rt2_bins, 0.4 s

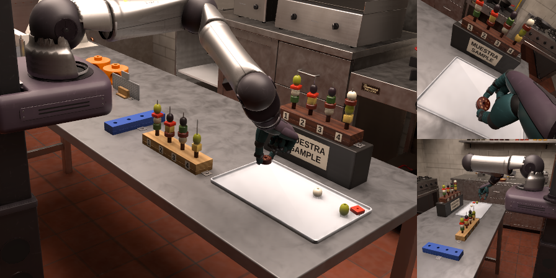R 444 -273 124, -2 20 -98, 99 10 1, 13, tips 15 27 124, 15 65 125, 7 45 63, -10 42 57, -22 41 51. Base. Camera -319 -1090 657, 54 74 -41, 82 -57 5

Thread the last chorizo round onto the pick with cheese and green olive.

0 116 203 145 128 128 128 255 128 128 128 128 128 128 128 128 128 128 128 128 128 128 128 128 128 128
